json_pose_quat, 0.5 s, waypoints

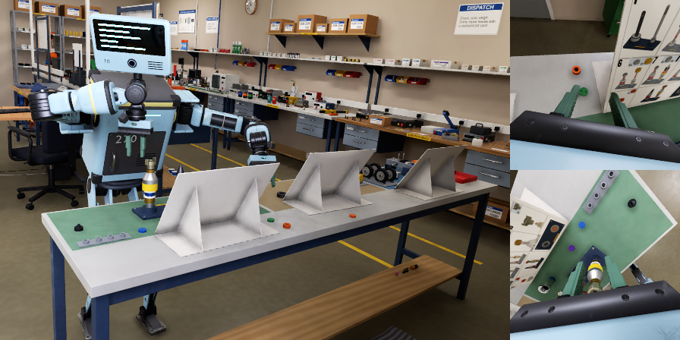R 503 -157 1090, 0 0 -100, -59 -80 -1, 36. L 643 332 966, 65 -23 -73, -32 -95 1, 55. Base. Camera 1903 -691 1438, -77 59 -25, 59 80 9
{"right": {"position": [0.503, -0.157, 1.090], "rotation": [0.003, -0.950, 0.313, -0.002], "gripper": 0.036}, "left": {"position": [0.643, 0.332, 0.966], "rotation": [0.063, 0.918, -0.150, 0.362], "gripper": 0.055}, "base": [0.000, 0.000, 0.000]}

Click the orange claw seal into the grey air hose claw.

{"right": {"position": [0.502, -0.157, 1.090]}, "left": {"position": [0.642, 0.332, 0.966]}, "base": [0.033, 0.034, -0.001]}
